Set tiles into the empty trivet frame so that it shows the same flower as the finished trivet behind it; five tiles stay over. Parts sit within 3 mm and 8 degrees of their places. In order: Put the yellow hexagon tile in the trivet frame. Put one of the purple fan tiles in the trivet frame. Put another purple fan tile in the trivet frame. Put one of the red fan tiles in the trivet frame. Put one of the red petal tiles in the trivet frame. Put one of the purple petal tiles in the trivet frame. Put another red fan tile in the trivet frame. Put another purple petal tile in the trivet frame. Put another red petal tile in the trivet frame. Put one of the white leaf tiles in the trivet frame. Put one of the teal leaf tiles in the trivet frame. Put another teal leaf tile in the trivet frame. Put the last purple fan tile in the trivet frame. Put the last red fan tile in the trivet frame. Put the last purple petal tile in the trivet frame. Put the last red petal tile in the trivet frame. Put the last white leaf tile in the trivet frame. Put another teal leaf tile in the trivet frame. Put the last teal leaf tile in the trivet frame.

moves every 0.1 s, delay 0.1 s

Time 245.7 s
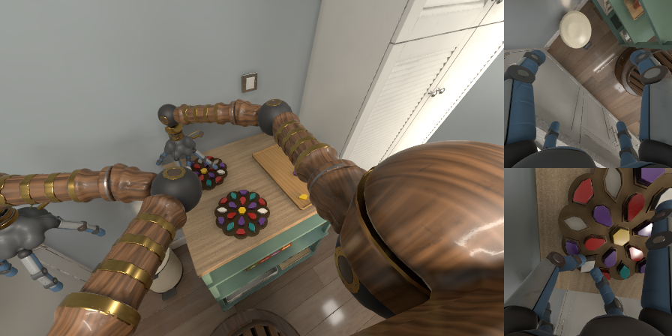C546 R421671415500600500490500401018t500481679i641500662m500519679r360500663e517581378 L354649306500600500585500553196t500610679i610500679m500390679r390500679e457589316 E468546

R500502499
R500501498
hold
hold
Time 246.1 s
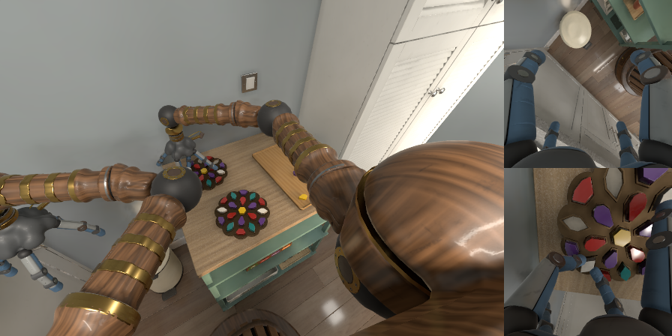C546 R421672414500600500490500401018t500481679i641500662m500519679r360500663e517582378 L354649306500600500585500553196t500610679i610500679m500390679r390500679e457589316 E468546

R500499499i501500499m500499499
Rt500501500
Rt500499500i501500500m500501500
Rt500498500i501500499m500501500
Rt500498500m500502500
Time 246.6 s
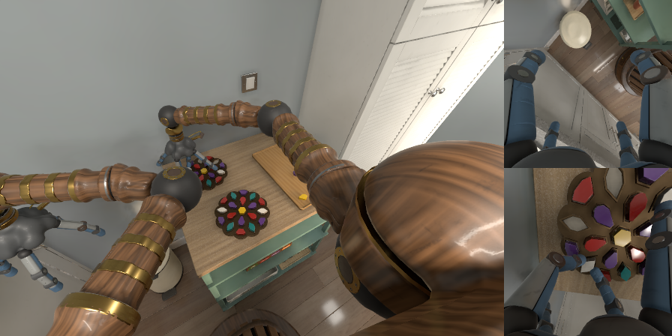C546 R421672415500600500490500400020t500480679i640500663m500520679r360500663e517582378 L354649306500600500585500553196t500610679i610500679m500390679r390500679e457589316 E468546

Rt500497500m500503500
Rt500498500i502500498m500502500r498500498
Ri503500497m500501500r496500497
hold
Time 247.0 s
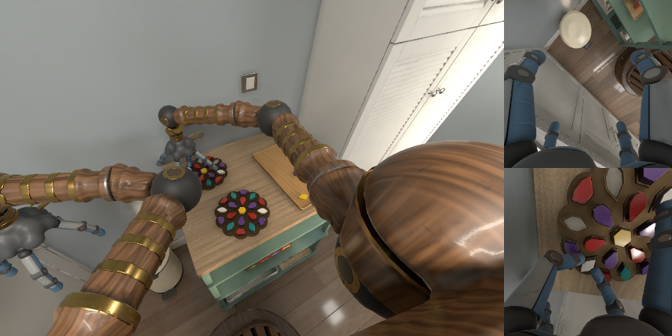C546 R421672415500600500490500401025t500478679i642500661m500522679r359500661e517582378 L354649306500600500585500553196t500610679i610500679m500390679r390500679e457589316 E468546

hold
R500497499
R500491499
R501484498i501500499r499500499
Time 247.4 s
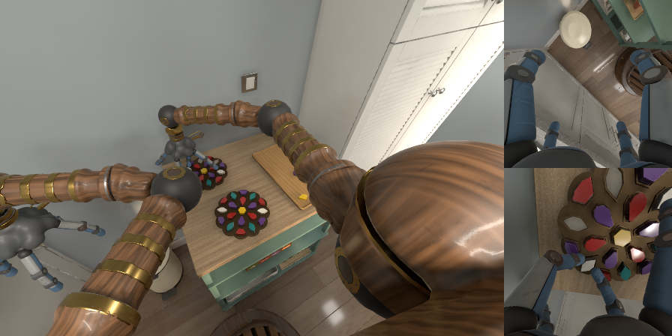C546 R421670415500600500490500401025t500478679i644500659m500522679r356500660e517581378 L354649306500600500585500553196t500610679i610500679m500390679r390500679e457589316 E468546

R504482498500501500500i502500499
R509484498500504499500r498500498e503490502
R517488499500509499500i501500499
R524492499500512500500
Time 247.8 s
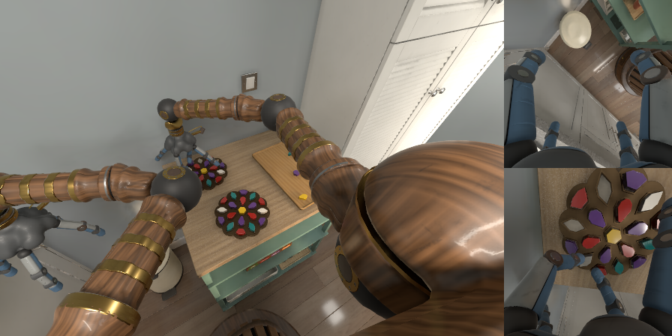C546 R425663415501600500483500401025t500478679i645500658m500522679r355500658e522576380 L354649306500600500585500553196t500610679i610500679m500390679r390500679e457588316 E468546

R531496499500515500500
R535498499500518500500
R536499500499519500500e530500503
R536499500499518500500
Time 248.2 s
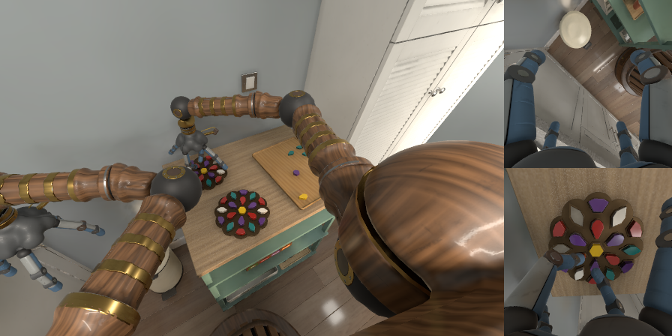C546 R439663415500600500458500409025t500478679i645500658m500522679r354500658e537575382 L354649306500600500585500553196t500610679i610500679m500390679r390500679e457588316 E468546

R536499500499518500500
R536500500500519499500
R536499501500519499500e527500499
R535499501499518500500e528498498
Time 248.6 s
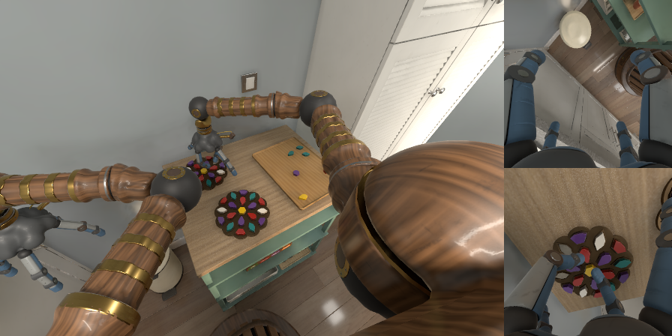C546 R455663415500600501434501425025t500478679i646500658m500522679r354500658e553576381 L354649306500600500585500553196t500610679i610500679m500390679r390500679e457589316 E468546

R535499501499518500500
R536499502500518499500
R535498503500518499500
R534499503499518500500e525499495
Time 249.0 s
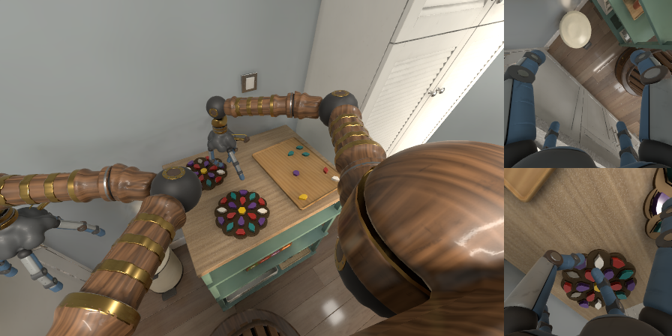C546 R471663417500600500416500446025t500478679i646500658m500522679r354500658e567575379 L354649306500600500585500553196t500610679i610500679m500390679r390500679e457589316 E468546

R534499503500518500500e525500494
R534499504500519499500e525500493
R533499505500519499500
R533499506500518500500
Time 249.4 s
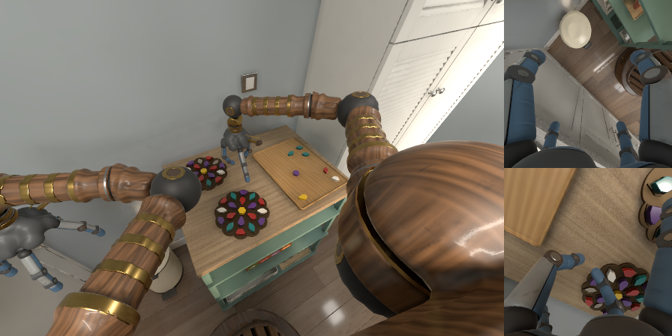C546 R485663419500600500404500472025t500478679i646500658m500522679r354500658e579574376 L354649306500600500585500553196t500610679i610500679m500390679r390500679e456589316 E468546

R533498506499518500500
R533499506499518500500e520501492
R532499507500519500500e517500493
R531499508500519499500e516499493
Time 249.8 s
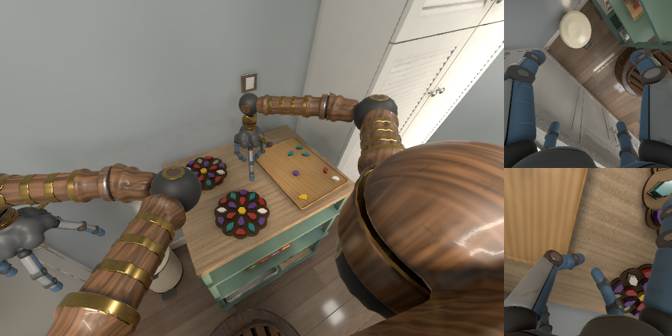C546 R500663423500600500400500500025t500478679i646500658m500522679r354500658e590575372 L353649306500600500585500553196t500610679i610500679m500390679r390500679e456589316 E468546

R531499509500518499500
R531498510500518500500
R530498510500518500500
R530499510500518499500e512501493
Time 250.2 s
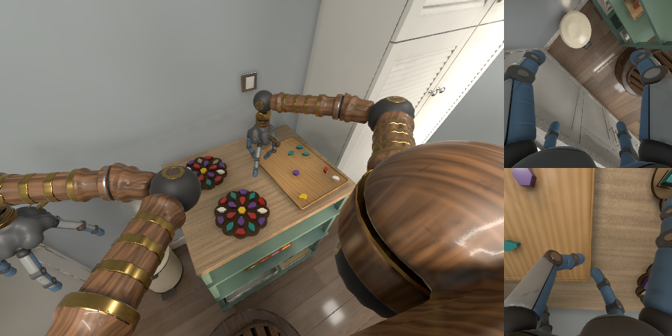C546 R514663427500600499404500528025t500478679i646500658m500522679r354500658e598574368 L353648306500600500585500553196t500610679i610500679m500390679r390500679e456588316 E468546

R530499511500519499500e510500494
R529499512501519500500e510500494
R529499513501518500500e508502495
R529498513500518500500e508502495
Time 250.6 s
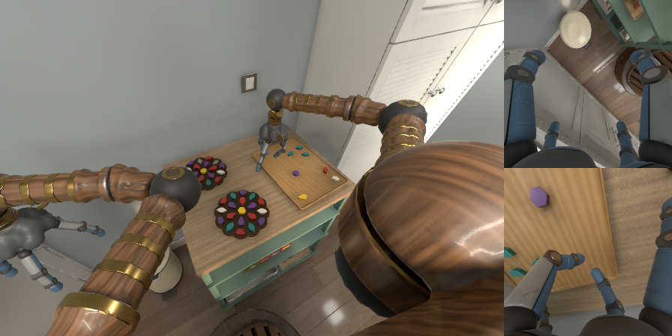C546 R527664433500600500416500554025t500478679i646500658m500522679r354500658e604575364 L353650306500600500585500553196t500610679i610500679m500390679r390500679e456589316 E468546

R528499513500518500500e506502496
R528499514500518499500
R528498515500519499500
R528499515501519500500
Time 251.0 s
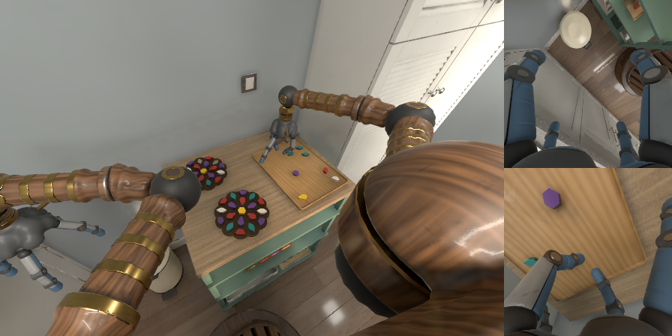C546 R539664440500600499435501576025t500478679i646500658m500522679r354500658e607575362 L353649306500600500585500553196t500610679i610500679m500390679r390500679e456589316 E468546

R527498515501518500500e501501500
R527499515500518500500e498500502
R527498516500518500500
R527498517501519499500
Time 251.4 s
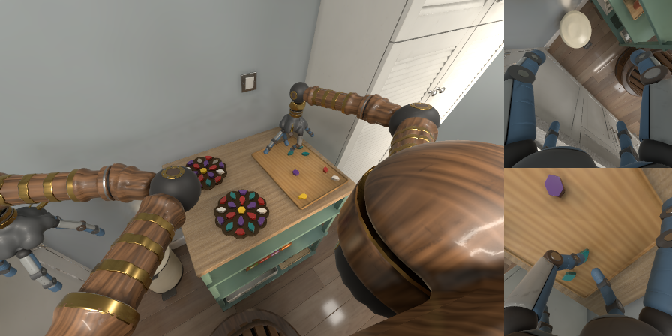C546 R551663447499600499459501591025t500478679i646500658m500522679r354500658e608575361 L353649306500600500585500553196t500610679i610500679m500390679r390500679e456589316 E468546

R526501516501519499500
R525503516501518500500
R522503513501515500500e494504504
R518503510500512499500e492502505
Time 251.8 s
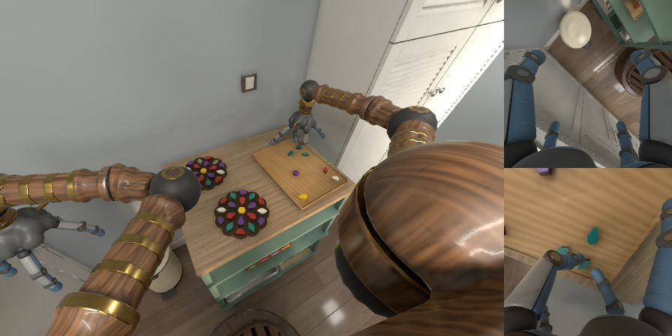C546 R562665454499600499484501599025t500478679i646500658m500522679r354500658e608578361 L353649306500600500585500553196t500610679i610500679m500390679r390500679e456589316 E468546

R510501506501507499500e493502505
R504500502501503500500e495503504
hold
hold
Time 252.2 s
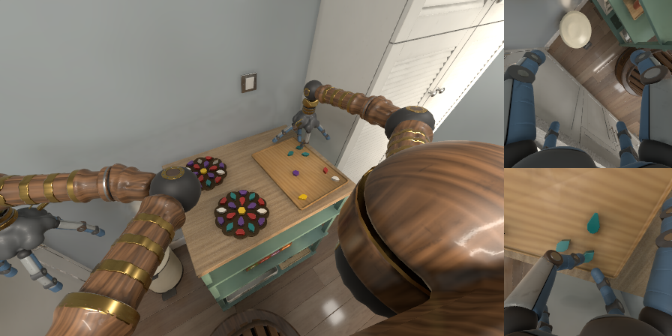C546 R566666457499600500492500600025t500478679i646500658m500522679r354500658e607577362 L353649306500600500585500553196t500610679i610500679m500390679r390500679e456589316 E468546

hold
hold
R498505496
R497511495
R497513496
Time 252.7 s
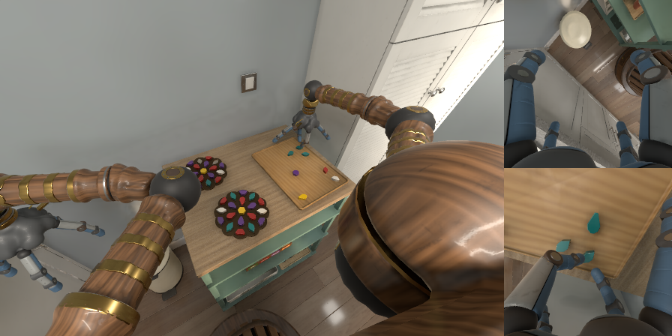C546 R565667456499600500491500600025t500478679i646500658m500522679r354500658e607579361 L353649306500600500585500553196t500610679i610500679m500390679r390500679e456589316 E468546

R498510497
R499507498
R500503499
hold
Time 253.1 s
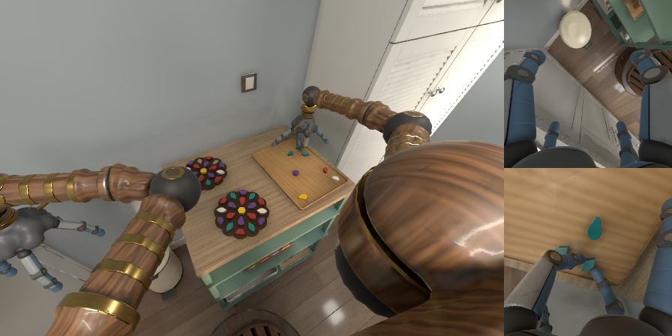C546 R565672456499600500491500600025t500478679i646500658m500522679r354500658e607581361 L353649306500600500585500553196t500610679i610500679m500390679r390500679e456589316 E468546

hold
R500498498
hold
Rt500504500m500497500
Rt500506500m500494500
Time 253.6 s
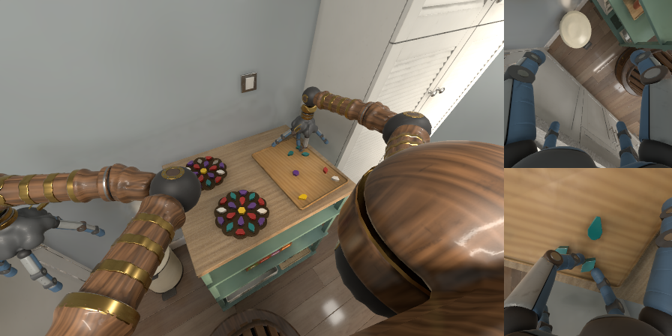C546 R565672456499600500491500600024t500478679i646500658m500522679r354500658e607581361 L353649306500600500585500553196t500610679i610500679m500390679r390500679e456589316 E468546

Rt500506500
Rt500504499m500494499
Rt500503498i499500502m500497498r502500501
Ri497500503r504500503
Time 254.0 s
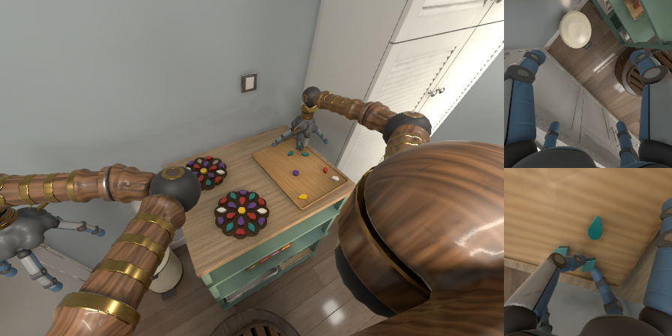C546 R565672456499600500491500600017t500482680i645500658m500519680r355500658e607581361 L353649306500600500585500553196t500610679i610500679m500390679r390500679e456589316 E468546

R499498499i495500504r504500504
R499491499i495500504
R499483498t500502499r503500503
R495481497500499500500m500496498r501500500e497489503
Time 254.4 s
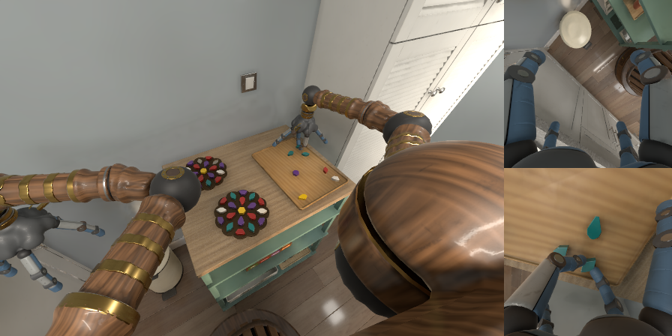C546 R565669456499600500491500600018t500482679i640500662m500520680r359500662e607580361 L353649306500600500585500553196t500610679i610500679m500390679r390500679e456589316 E468546

R487483495500497500500
R475487493500495499500i499500501r500500499
R465491491500493499500r501500501
R456496488500490500500e483499512
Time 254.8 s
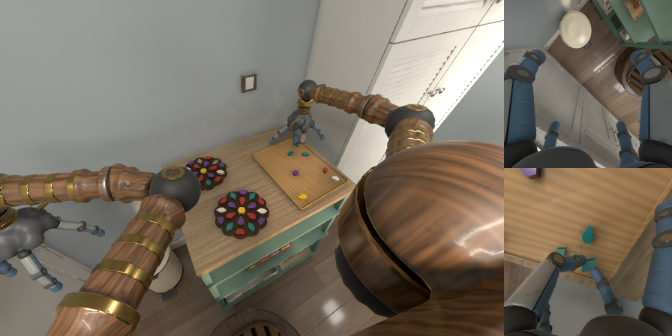C546 R555664453500600500484500599018t500482679i639500663m500519679r360500662e605576363 L353649306500600500585500553196t500610679i610500679m500390679r390500679e456589316 E468546

R450498487499489501500e481500511
R447498486500488500500e477501514
R447498487500488500500e475502514
R447499486500488501500e474503514
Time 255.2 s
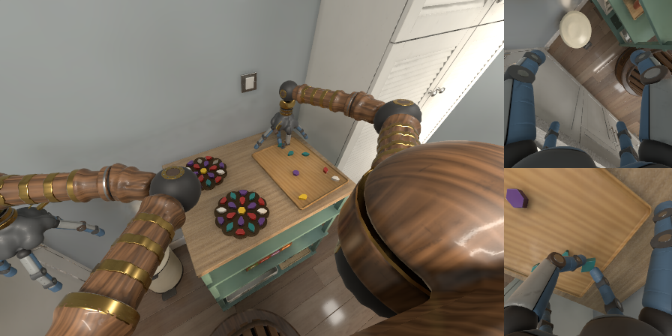C546 R532663448500600500467500594018t500482679i639500663m500519679r361500663e597575368 L353648306500600500585500553196t500610679i610500679m500390679r390500679e456588316 E468546

R447498487500488501500
R448498486500488500500
R448499486500488500500e467504514
R447499486500489501500e465503514
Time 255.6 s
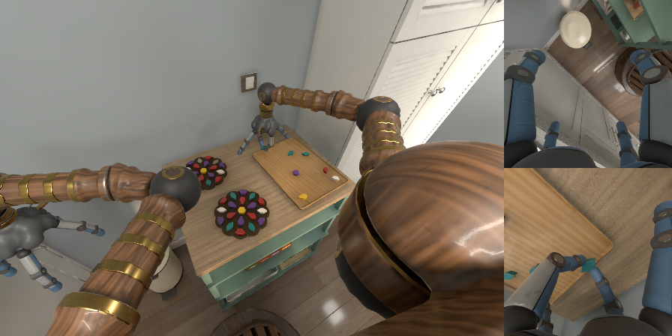C546 R509663443500600500450500587018t500482679i639500663m500519679r361500663e586576373 L353649306500600500585500553196t500610679i610500679m500390679r390500679e456589316 E468546

R447499487500489501500e464501513
R448499487500488500500
R448498486500488500500
R447498486500488501500
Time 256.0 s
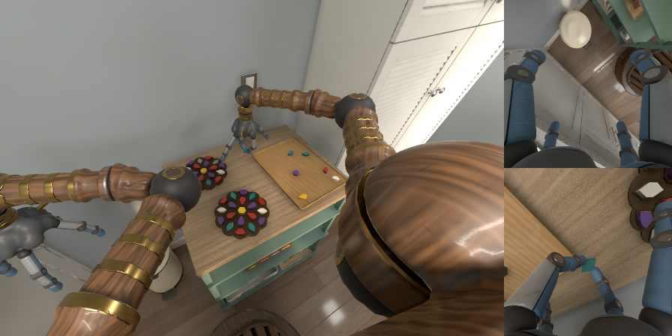C546 R486663438500600499436501576018t500482679i639500663m500519679r361500663e571576378 L353649306500600500585500553196t500610679i610500679m500390679r390500679e456589316 E468546

R448499486500488501500e457501509
R448503486501488500500
R449506487501489500500
R456508488500491500500
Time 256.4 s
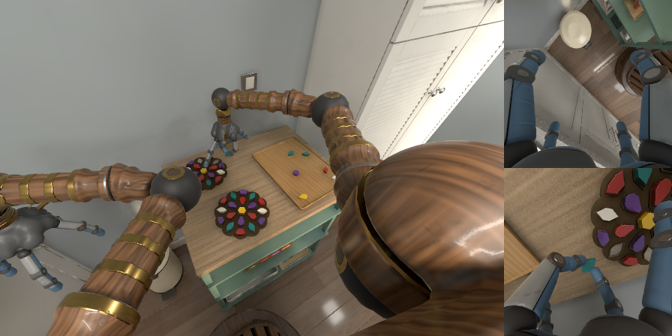C546 R464665433500600499423501564018t500482679i639500663m500519679r361500663e553578381 L354649306500600500585500553196t500610679i610500679m500390679r390500679e457589316 E468546

R466506491501492500500
R480503494501495501500e478501501
R491500496e489501500
hold
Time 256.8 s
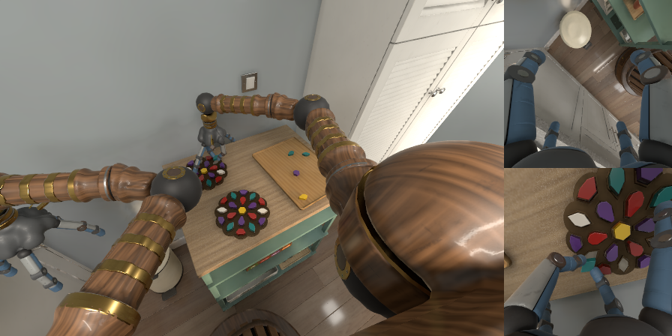C546 R454667430500600500418500558018t500482679i639500663m500519679r361500663e545579382 L354649306500600500585500553196t500610679i610500679m500390679r390500679e457589316 E468546

hold
R500499499
hold
hold
hold
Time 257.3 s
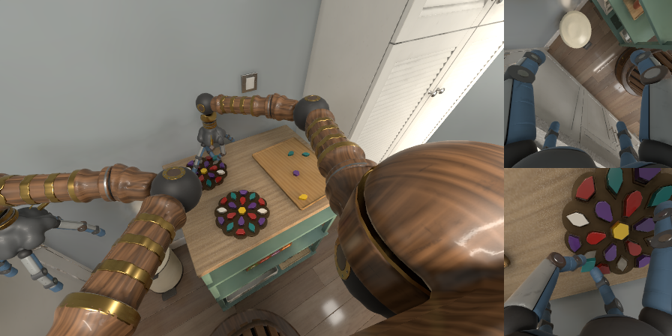C546 R453667430500600500418500558018t500482679i639500663m500519679r361500663e545579381 L354649306500600500585500553196t500610679i610500679m500390679r390500679e457589316 E468546

R499502495
R498506493
R499507494
R499505497
R500503499
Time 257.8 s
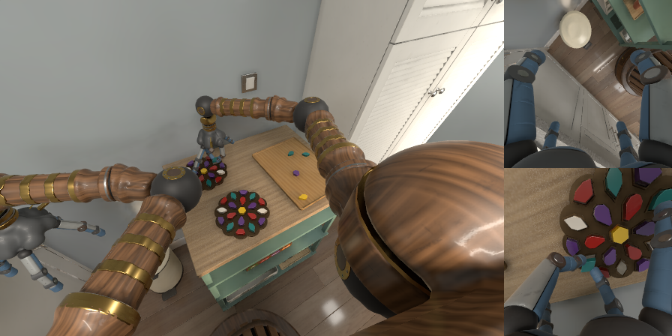C546 R453670429500600500418500558018t500482679i639500663m500519679r361500663e545581381 L354649306500600500585500553196t500610679i610500679m500390679r390500679e457589316 E468546

R500501499
hold
hold
R500499498500499499500
